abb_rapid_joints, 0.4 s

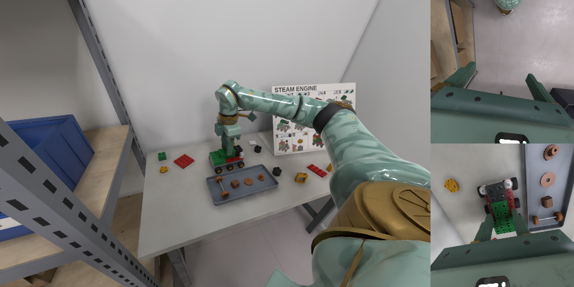R joints 103 70 -80 104 -130 120 106, 507 -391 78, -1 0 -100, -92 38 1, 40. L joints 75 140 -54 139 147 -99 94, 225 463 152, 0 -1 -100, -86 50 0, 110. Torso joints 181. Base. Head -42 36. Camera 206 -59 428, 60 -54 -59, -67 -74 0
T_ROB_R: MoveAbsJ [102.8,70.0,-80.3,103.8,-130.2,119.6,105.6], vmax, fine, tool0;
T_ROB_R: g_MoveTo 40.4;
T_ROB_L: MoveAbsJ [75.3,140.0,-53.7,138.6,147.3,-99.0,94.3], vmax, fine, tool0;
T_ROB_L: g_MoveTo 110.0;
Set_torso [180.7];
Set_base [0.0,0.0,0.0];
Set_head [-42.0,35.9];

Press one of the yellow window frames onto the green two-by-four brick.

T_ROB_R: MoveAbsJ [107.2,80.4,-80.5,112.1,-129.3,124.2,89.8], vmax, fine, tool0;
T_ROB_R: g_MoveTo 46.4;
T_ROB_L: MoveAbsJ [75.3,140.0,-53.7,138.7,147.2,-98.9,94.4], vmax, fine, tool0;
